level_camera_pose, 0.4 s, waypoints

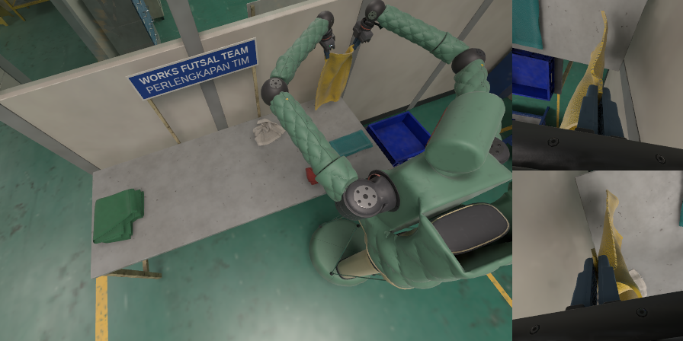R 489 857 1227, -17 98 13, 31 18 -93, 4. L 328 859 1174, 25 97 8, -33 0 95, 3. Base. Camera 2160, -8 88 46, 100 9 0
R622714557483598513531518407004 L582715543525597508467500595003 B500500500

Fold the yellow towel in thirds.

R622714557483598513532518407000 L582714543525597508468500595000
